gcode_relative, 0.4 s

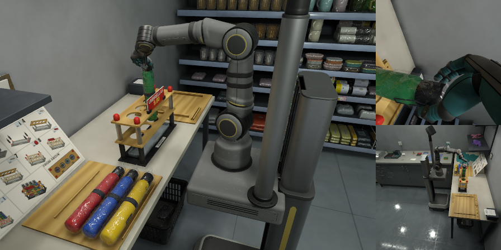R 462 -171 1214, -9 -68 -73, 98 -18 5, 49, tips 13 9 105, 17 69 106, 3 70 106. Base. Camera -23 746 1524, 27 -82 -51, -95 -31 -2

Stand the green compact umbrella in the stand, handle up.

G91 G1 X0.0 Y-0.1 Z-0.8 A0.0 B0.0 C0.0 S33.5
